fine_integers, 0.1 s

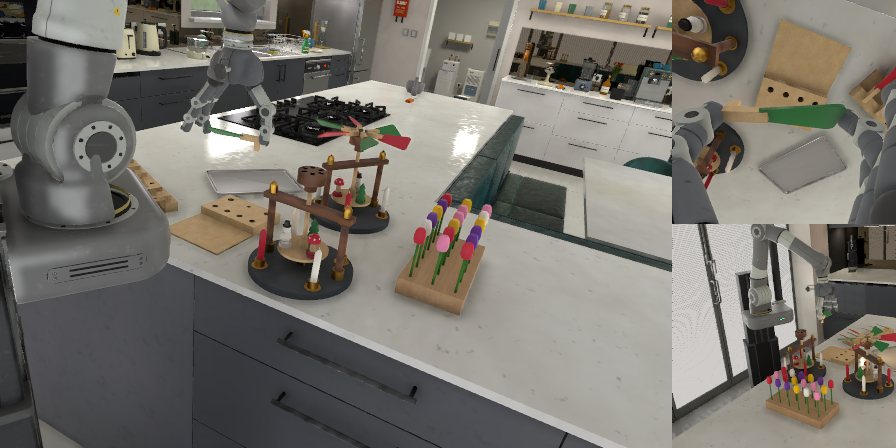R 406 269 275, 1 1 -100, -68 74 0, 113, tips 0 -71 176, 30 100 175, 0 65 178, -30 98 175. Base. Camera -23 -698 569, 56 71 -43, 82 -56 14
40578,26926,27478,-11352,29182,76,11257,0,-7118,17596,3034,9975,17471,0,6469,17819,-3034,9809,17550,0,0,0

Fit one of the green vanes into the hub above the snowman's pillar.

42761,22145,29060,-9603,29912,53,9752,0,-5345,17665,3034,9948,17485,0,3821,17742,-3034,9883,17498,3,-1,2
